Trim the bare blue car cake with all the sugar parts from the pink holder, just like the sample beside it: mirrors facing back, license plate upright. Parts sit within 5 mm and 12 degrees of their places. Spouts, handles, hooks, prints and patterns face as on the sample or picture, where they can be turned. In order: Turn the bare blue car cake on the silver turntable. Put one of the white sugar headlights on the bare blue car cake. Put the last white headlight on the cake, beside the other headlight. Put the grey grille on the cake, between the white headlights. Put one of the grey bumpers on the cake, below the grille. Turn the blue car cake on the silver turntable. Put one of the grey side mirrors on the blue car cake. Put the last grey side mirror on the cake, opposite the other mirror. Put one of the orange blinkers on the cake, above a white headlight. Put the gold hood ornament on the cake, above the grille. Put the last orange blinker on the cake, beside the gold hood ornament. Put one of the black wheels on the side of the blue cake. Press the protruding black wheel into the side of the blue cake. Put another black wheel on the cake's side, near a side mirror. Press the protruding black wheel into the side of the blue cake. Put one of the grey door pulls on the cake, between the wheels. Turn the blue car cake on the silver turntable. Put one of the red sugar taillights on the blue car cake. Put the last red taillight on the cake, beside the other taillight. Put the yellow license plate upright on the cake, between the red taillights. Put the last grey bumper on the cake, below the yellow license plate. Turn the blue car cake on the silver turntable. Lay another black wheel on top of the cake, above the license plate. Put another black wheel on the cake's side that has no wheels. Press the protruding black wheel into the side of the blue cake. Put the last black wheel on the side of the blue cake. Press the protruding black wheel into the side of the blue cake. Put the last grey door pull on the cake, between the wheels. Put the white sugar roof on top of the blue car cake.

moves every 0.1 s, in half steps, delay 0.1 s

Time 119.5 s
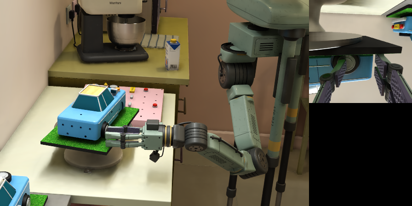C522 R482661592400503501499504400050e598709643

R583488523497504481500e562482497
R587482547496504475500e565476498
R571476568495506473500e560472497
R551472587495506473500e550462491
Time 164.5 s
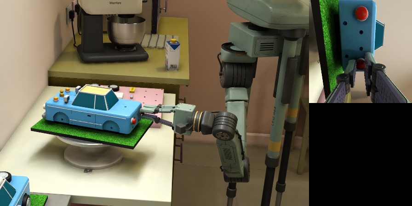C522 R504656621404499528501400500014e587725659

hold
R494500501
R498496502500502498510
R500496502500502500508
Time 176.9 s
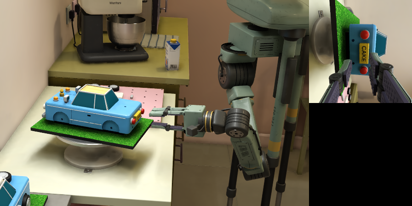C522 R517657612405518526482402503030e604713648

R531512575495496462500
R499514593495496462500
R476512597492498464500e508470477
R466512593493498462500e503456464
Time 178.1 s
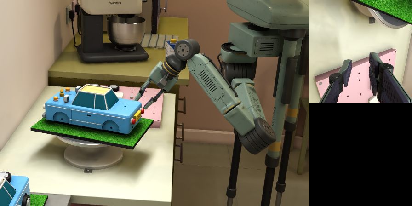C522 R497665668449585510415448509030e588668624

R444514581494496464500e389374496
R444514581494496464500e375392516
R443518579496496465500e378398532
R441522577494496464500e379408547
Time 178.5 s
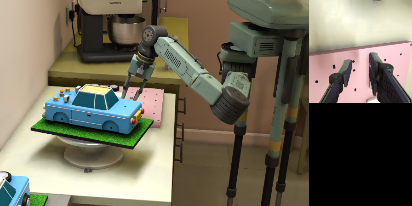C522 R483669688478597504403478507030e562642626

R444526573494496466500e380444557
R447534569496496469500e388456565
R463546544496496477500e433470545
R484552521498498487500e470490521
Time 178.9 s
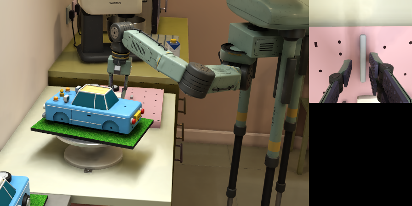C522 R474676699498600500400498505030e540631638

R497544506
R498532500
R500516500
hold
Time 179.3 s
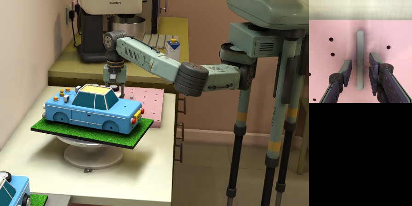C522 R473683700500600500400500505030e538633639

hold
hold
R500502498500500500470
hold
hold
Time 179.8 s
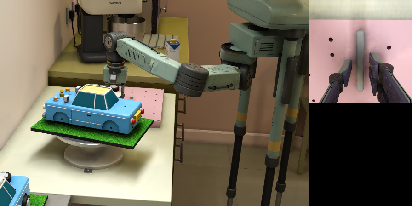C522 R473684700500600500400500505026e539634638

R500498500
R500484500
R500468500
R505450497501500506500
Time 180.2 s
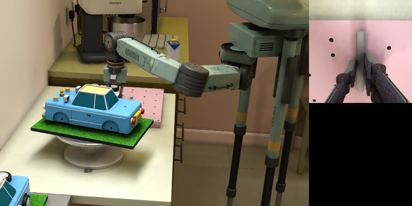C522 R473681700500600500400500505014e539632639

R514438490503502515500e538478483
R533436476505504527500e576482463
R554438459506504534500
R567448445508504536500
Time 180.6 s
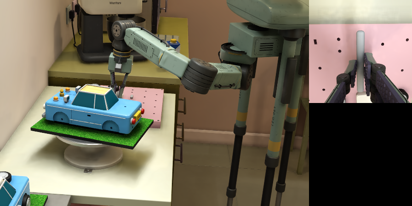C522 R480666695481598503402481506013e554629631

R568460439508504536500
R567472433508506536500e646568460
R566478429508506536500
R565482424508504536500
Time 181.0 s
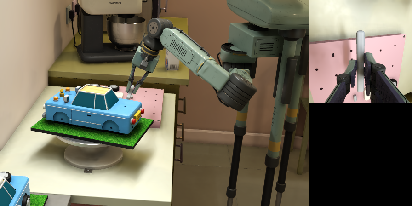C522 R496659681454588510412453508013e586644623

R561488422506504536500e634622511
R558492417505504538500e629638530
R555496412507506538500e609642551
R547500413508506536500e582638562
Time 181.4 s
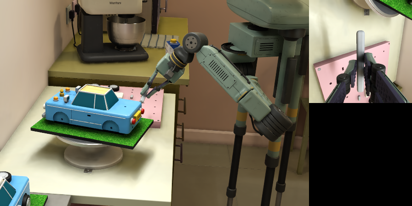C522 R507657665434573514427432508013e614674629

R543502408508504536500e558634572
R535506407506504536500e532618571
R530508404506504536500e512604567
R522510404506504536500e493586558
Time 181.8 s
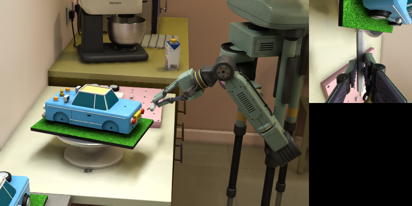C522 R516658645417551521449414507013e622700645

R515512399505504538500e481572549
R502512399507504538500e471556533
R492512401508504536500e464538518
R476510408506504536500e458526507
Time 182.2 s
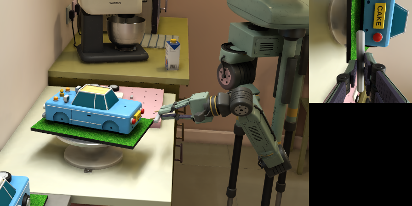C522 R519660620406521527479402503013e616713652

R464508418504502533500e454518498
R461508448504502525500e460514497
R465504479503500517500e473510501
R478500496
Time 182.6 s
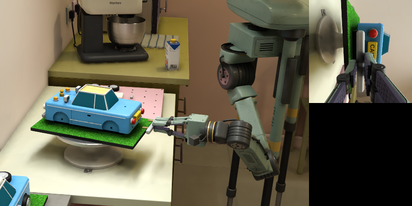C522 R513662608404502529498400500013e608716652

R494498501500500502500
R500498502
hold
R498500502
R489502504
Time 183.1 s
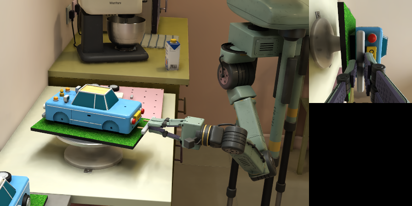C522 R511662608404500529500400500013e607716652

R480502507
R480502507
R482502507
R483504505
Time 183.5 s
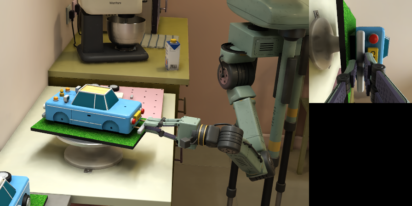C522 R507662610404500529500400500013e605717652

R483506505
R480506507
R476506508
R476506508500500498500
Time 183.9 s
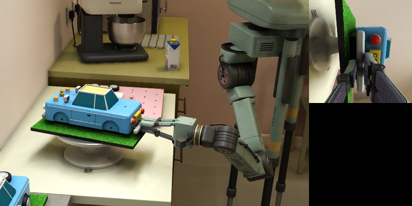C522 R503663610404499529501400500013e604717652

R479506506
R487506506
hold
hold
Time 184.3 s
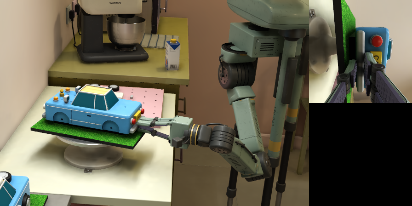C522 R502663611404499529501400500013e603717652

R491502502
R496498501500500498510
R498498502500500500508
hold
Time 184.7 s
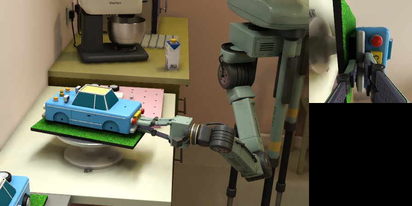C522 R502663611404500529500400500017e603717652

hold
R498498502
R508498499500500498500
R521500496501498496480e516494499
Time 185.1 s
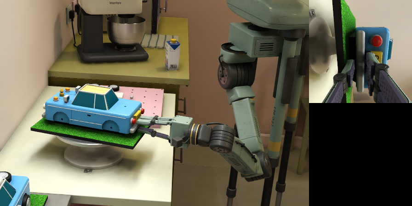C522 R502663611404500529500400500021e603717652

R527502495505492487500e529492499
R527502497510486477500e533488498
R526504505511484474500e537486499
R524506511511484472500
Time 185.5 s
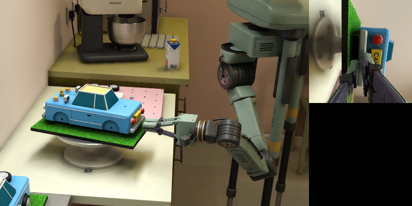C522 R508663610403510521488401494000e610715652

R524504515513482472500
R523504518513482472500
R520504522512482470500
R518504522512484470500
